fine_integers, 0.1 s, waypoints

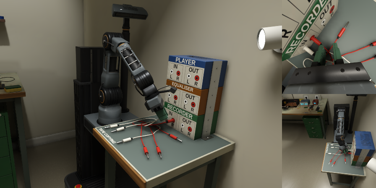R 461 65 81, 38 38 -84, 72 -69 1, 24. Base. Camera 1089 -533 431, -77 57 -28, 58 81 6
46141,6517,8124,-25984,-11123,-7655,2352,0,0,0

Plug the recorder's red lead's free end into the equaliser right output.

48060,5763,7624,-27694,-7840,-8218,2352,5,0,-3
